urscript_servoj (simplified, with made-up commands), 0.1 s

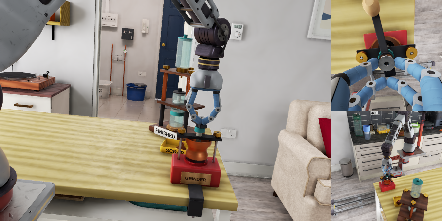R joints 48 35 93 0 52 45, 625 -449 206, 0 -1 -100, -6 -100 1, 22, tips 18 -19 146, 18 19 147, -18 6 143, -18 -7 142. Torso joints 507. Base. Camera -230 -342 454, 96 0 -26, 3 -100 10
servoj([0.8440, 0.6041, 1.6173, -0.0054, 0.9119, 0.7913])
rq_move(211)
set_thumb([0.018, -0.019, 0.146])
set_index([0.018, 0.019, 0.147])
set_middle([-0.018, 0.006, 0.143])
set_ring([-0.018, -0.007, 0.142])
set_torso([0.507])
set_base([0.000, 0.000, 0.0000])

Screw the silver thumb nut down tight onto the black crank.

servoj([0.8421, 0.6019, 1.6217, -0.0069, 0.9114, 0.8552])
rq_move(209)
set_index([0.018, 0.020, 0.147])
set_middle([-0.018, 0.007, 0.142])
set_ring([-0.018, -0.008, 0.142])
set_base([0.000, 0.000, 0.0004])
